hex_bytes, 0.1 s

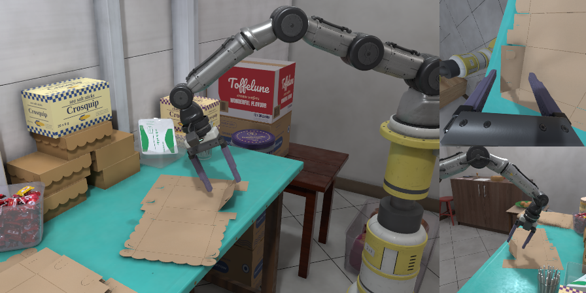R 11 456 893, 41 91 -7, -90 42 15, 68. Camera 510, 0 37 93, 100 -1 0

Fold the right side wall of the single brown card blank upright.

8018F076371D7F6803181
